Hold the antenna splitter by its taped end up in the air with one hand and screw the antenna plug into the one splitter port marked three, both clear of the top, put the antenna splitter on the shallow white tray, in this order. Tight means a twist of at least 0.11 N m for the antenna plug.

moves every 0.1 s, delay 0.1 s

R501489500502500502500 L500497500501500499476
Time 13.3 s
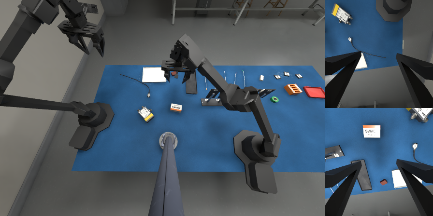C564 R519614343501600499402501519066 L426582354499600499402499519066

R505488501 L504502503501506499500
R512488501 L510508507500514500500
R523482503 L516516510500523500500
R534476505 L521520511500529500500
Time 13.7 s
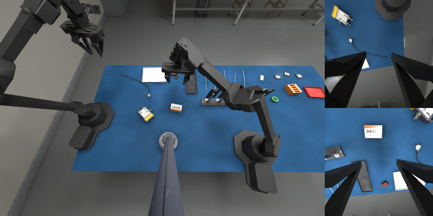C564 R521616343503600498402503518066 L428584355499600499405500532042

R543476507 L523522512500533499500
R550478508 L525523513500535499500
R554478507 L527525512500537499500
R556479506 L528527511501538499500
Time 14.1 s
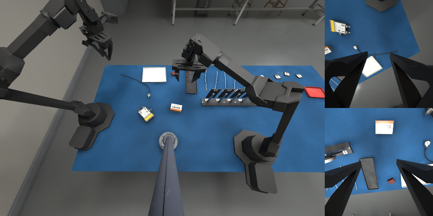C564 R536614345502600498402503518066 L436592360499600499425500567042

R556480505 L529528509501539499500
R555481505 L529528508501539499500
R554481504 L529529507500539499500
R552481504 L529529505500540499500
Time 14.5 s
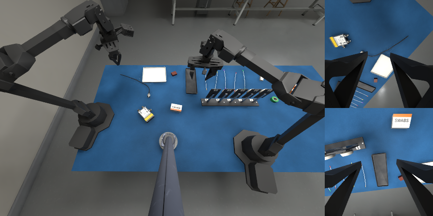C564 R553612347502600498402502518066 L445601362500600499463500593042

R547482503 L528529502501540499500
R540484502 L528529500501539499500
R529486501 L527530499501539499500
L526531498501539500500
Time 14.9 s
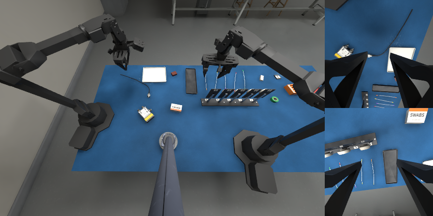C564 R567610349501600498402502519066 L454611363500600499509501600042

L525532497501539500500
R502488499 L525533497501539500500
L524534496501540499500
L522534494500539499500
